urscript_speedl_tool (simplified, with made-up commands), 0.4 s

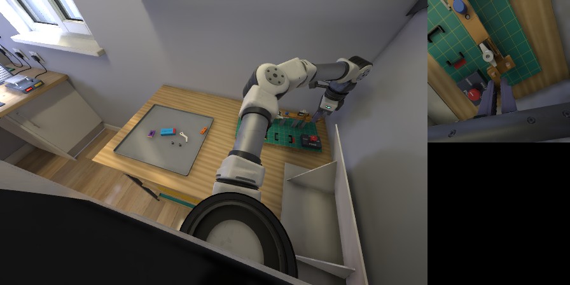R 461 462 471, 0 100 1, 54 0 84, 9. Base. Head 18 54. Camera 572, 0 81 59, 100 0 0

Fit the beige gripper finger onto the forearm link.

speedl(in_tool([0.001, 0.000, 0.028, 0.02, -0.04, 0.00]), a=5)
rq_move(255)
set_base([0.000, 0.000, 0.000])
set_head([0.00, 0.00])
